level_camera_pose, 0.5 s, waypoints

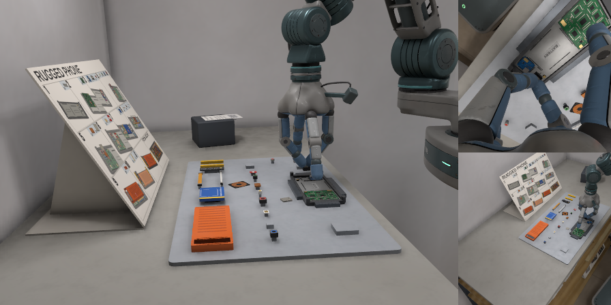R 148 233 855, 0 100 0, -100 0 -4, 0, tips 0 -7 157, 97 0 156, 0 7 158, -97 0 156. Camera 286, -1 24 97, 100 4 0
R537558464500600500400500496000t500500500i500500500m500500500r500500500

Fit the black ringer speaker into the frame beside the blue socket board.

R537562464500600500400500496000t500521486m500468476
